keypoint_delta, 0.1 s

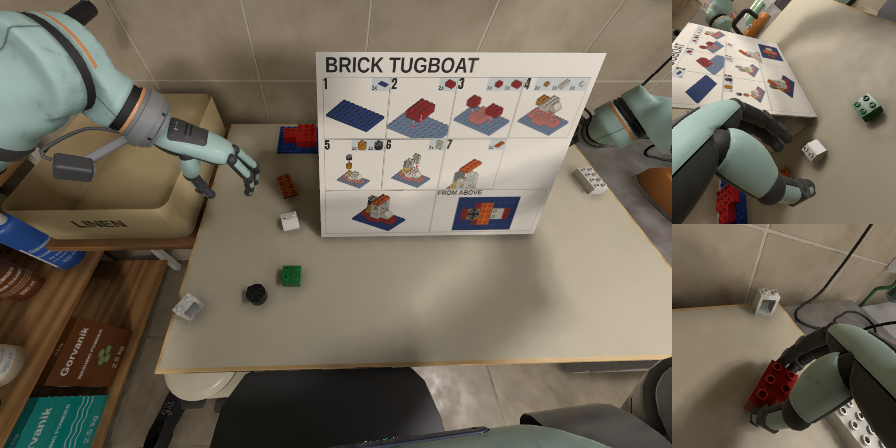R 513 405 473, -18 94 28, 84 0 54, 42, tips 13 8 105, 17 63 106, 3 64 106. L -156 296 249, 0 100 0, -98 0 -19, 42, tips 12 -12 104, 18 -66 105, 3 -67 105. Base. Camera 1335, 1 84 54, 100 -1 0

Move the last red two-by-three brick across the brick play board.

R508457502503496509478500492t501517498i500488498m500494499 L500500500495500499504500500t500500500m500500500
